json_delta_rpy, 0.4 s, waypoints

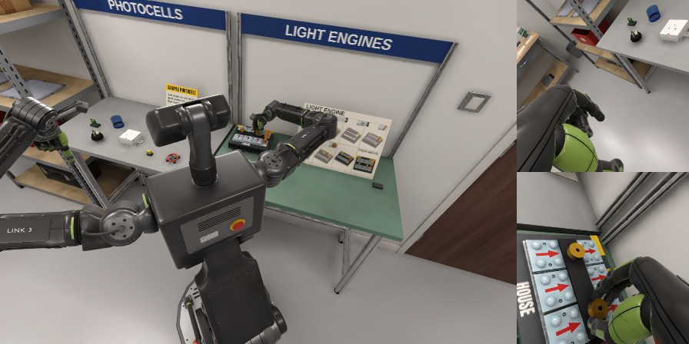R 522 -462 84, 0 -1 -100, 100 -2 0, 19, tips 15 30 124, 25 64 125, 6 63 125, -10 43 55, -22 42 50. L 380 332 333, -1 0 -100, -95 -32 1, 36, tips 15 -12 124, 15 -82 125, 6 -43 74, -10 -40 66, -22 -39 59. Base. Camera -421 117 870, 60 -38 -70, -49 -87 5

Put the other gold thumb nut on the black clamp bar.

{"right": {"position": {"x": -1.2, "y": 0.9, "z": -2.3}, "rotation": {"roll": 0.0, "pitch": 0.1, "yaw": -36.3}, "grip": 0.04, "thumb": {"thumb_x": 1.6, "thumb_y": 12.4, "thumb_z": -3.3}, "index": {"index_x": -1.6, "index_y": -6.9, "index_z": -1.9}, "middle": {"middle_x": -0.2, "middle_y": -6.4, "middle_z": -2.8}, "ring": {"ring_x": -0.2, "ring_y": 0.3, "ring_z": -0.2}, "little": {"little_x": 0.7, "little_y": -0.8, "little_z": 0.8}}, "left": {"position": {"x": -0.2, "y": -0.4, "z": 0.2}, "grip": 0.38, "index": {"index_x": 0.0, "index_y": 0.2, "index_z": 0.0}, "middle": {"middle_x": 0.0, "middle_y": -0.5, "middle_z": 0.3}, "ring": {"ring_x": -0.1, "ring_y": 0.0, "ring_z": -0.1}, "little": {"little_x": 0.2, "little_y": 0.0, "little_z": 0.1}}}
